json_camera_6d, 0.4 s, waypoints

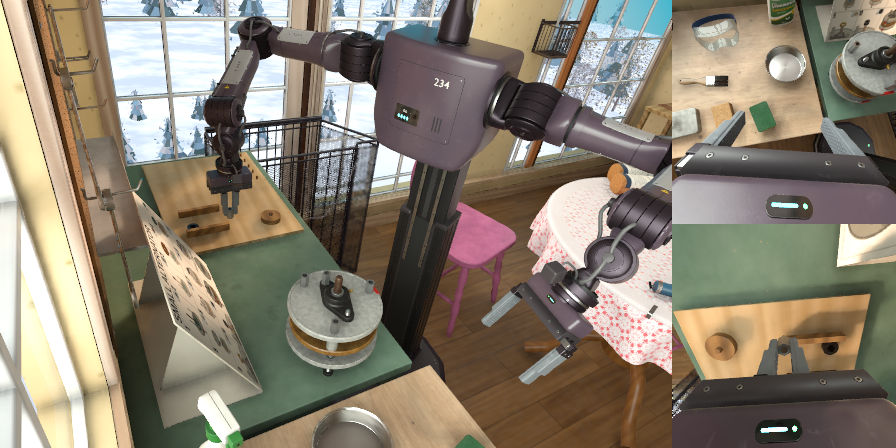R -293 -39 1297, -11 81 57, -88 19 -44, 16. L 285 202 775, -63 71 32, -24 -58 78, 110. Base. Camera 836, 11 -81 -57
{"right": {"position": [-0.293, -0.039, 1.297], "rotation": [0.469, 0.553, -0.688, -0.876, 0.192, -0.443], "gripper": 0.016}, "left": {"position": [0.285, 0.202, 0.775], "rotation": [-0.737, -0.413, -0.536, -0.245, -0.576, 0.780], "gripper": 0.110}, "base": [0.000, 0.000, 0.000]}

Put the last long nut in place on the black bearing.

{"right": {"position": [-0.203, -0.001, 1.188], "rotation": [0.748, 0.445, -0.492, -0.654, 0.373, -0.658], "gripper": 0.000}, "left": {"position": [0.285, 0.202, 0.774], "rotation": [-0.736, -0.414, -0.535, -0.245, -0.575, 0.781], "gripper": 0.110}, "base": [0.000, 0.000, -0.001]}
